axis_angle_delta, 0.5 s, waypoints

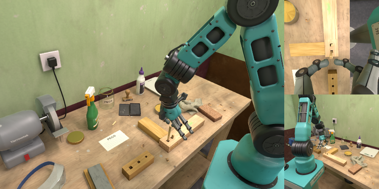R 334 10 944, -8 -25 -97, -97 25 2, 10, tips 0 -14 108, 19 85 109, 0 11 109, -19 85 110. Camera 148 597 1466, 41 -73 -54, -85 -52 7

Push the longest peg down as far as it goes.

position: 0.0 0.0 0.1; rotation: 0.95 -0.30 -0.05 14.7; gripper: 0.0; thumb: 0.0 0.5 0.0; index: 0.0 0.0 0.0; middle: 0.0 -0.8 0.0; ring: 0.0 0.2 -0.2
